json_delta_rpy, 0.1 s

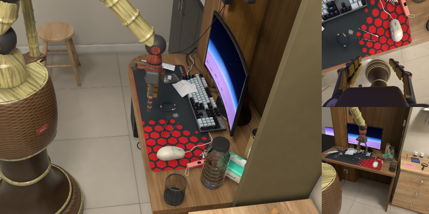R 524 338 190, 0 -1 -100, 50 -87 1, 91. Camera 1196 -675 1193, -40 65 -65, 82 57 7

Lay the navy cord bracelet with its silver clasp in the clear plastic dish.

{"arm": {"position": {"x": -0.2, "y": 22.1, "z": -13.9}, "rotation": {"roll": -0.1, "pitch": 0.0, "yaw": 5.0}, "grip": 0.39}}
